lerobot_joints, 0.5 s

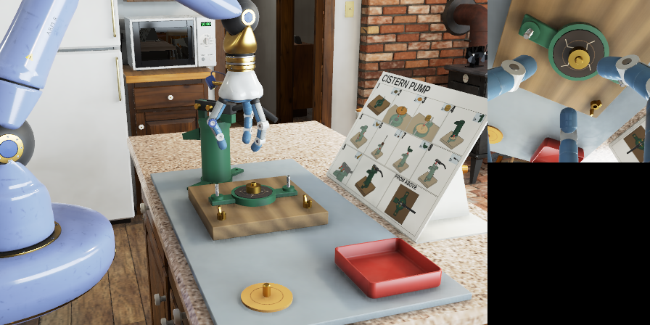R joints -23 22 -11 95 4 63 13, 509 115 1076, 0 0 -100, 100 -3 0, 60, tips 0 -40 147, 32 18 146, -32 18 146. Torso joints 587. Base. Camera 193 -940 1377, 28 91 -30, 96 -29 -2
{"j1.pos": -22.7, "j2.pos": 22.5, "j3.pos": -10.6, "j4.pos": 95.4, "j5.pos": 4.3, "j6.pos": 62.8, "j7.pos": 12.6, "grip.pos": 42, "thumb_x.pos": 0.0, "thumb_y.pos": -40.0, "thumb_z.pos": 146.5, "index_x.pos": 31.9, "index_y.pos": 18.2, "index_z.pos": 146.4, "middle_x.pos": -32.5, "middle_y.pos": 18.5, "middle_z.pos": 146.2, "t1.pos": 587.4, "forward.pos": 0.0, "left.pos": 0.0, "turn_left.pos": 0.0}

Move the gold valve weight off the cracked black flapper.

{"j1.pos": -20.1, "j2.pos": 30.0, "j3.pos": -9.7, "j4.pos": 96.7, "j5.pos": 5.7, "j6.pos": 53.7, "j7.pos": 8.6, "grip.pos": 44, "thumb_x.pos": 0.0, "thumb_y.pos": -38.6, "thumb_z.pos": 146.6, "index_x.pos": 33.4, "index_y.pos": 19.9, "index_z.pos": 146.7, "middle_x.pos": -33.5, "middle_y.pos": 19.5, "middle_z.pos": 146.6, "t1.pos": 587.4, "forward.pos": 0.1, "left.pos": 0.0, "turn_left.pos": 0.0}
